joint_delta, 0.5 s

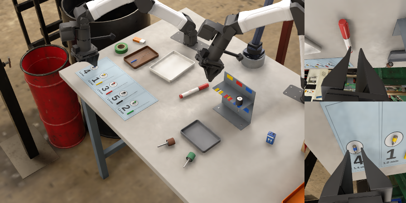R joints -28 49 55 68 86 -18, 467 -516 27, 14 0 -99, 17 99 2, 22. L joints 63 14 102 40 107 25, 269 -33 72, 44 -21 -87, 54 84 7, 16. Camera 1280 662 1175, -49 -50 -71, -68 74 -5

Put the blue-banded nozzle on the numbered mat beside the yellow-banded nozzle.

R500406542551500500500
